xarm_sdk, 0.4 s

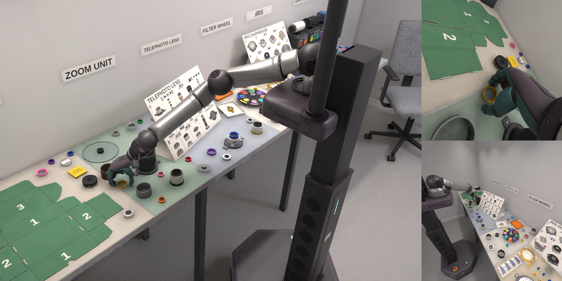R 507 542 16, 0 0 -100, 77 64 0, 55, tips 15 12 125, 24 81 126, 6 82 126, -10 41 66, -22 39 59. Base. Camera -541 1182 1056, 55 -61 -57, -73 -69 3
arm.set_servo_cartesian([506.8, 542.5, 15.9, -179.9, 0.0, 130.0])
arm.set_gripper_position(484)
arm.move_thumb(15.2, 12.0, 124.5)
arm.move_index(23.8, 81.5, 125.7)
arm.move_middle(6.0, 81.7, 125.5)
arm.move_ring(-10.1, 40.7, 65.9)
arm.move_little(-21.7, 38.7, 59.1)
base.move(0.0, 0.0, 0.0)

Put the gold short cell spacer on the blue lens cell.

arm.set_servo_cartesian([506.4, 542.2, 15.8, -180.0, 0.0, 130.0])
arm.set_gripper_position(210)
arm.move_thumb(15.3, 24.0, 124.5)
arm.move_index(23.8, 68.5, 125.7)
arm.move_middle(6.0, 68.7, 125.6)
arm.move_ring(-10.1, 40.7, 66.0)
arm.move_little(-21.4, 38.6, 59.0)
